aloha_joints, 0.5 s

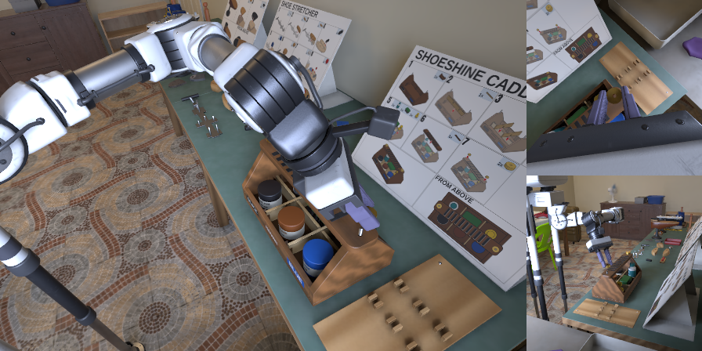R joints -13 94 82 118 113 80 -65, 628 -391 193, 42 -37 -83, -66 -75 0, 25. Torso joints 589. Base. Camera 369 -539 514, 41 63 -66, 79 -61 -9
[-0.226, 1.649, 1.431, 2.059, 1.975, 1.398, -1.141, 0.23, 0.589, 0.000, 0.000, 0.000]

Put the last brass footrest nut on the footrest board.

[-0.240, 1.638, 1.440, 2.080, 1.992, 1.384, -1.144, 0.00, 0.589, 0.000, 0.000, 0.000]
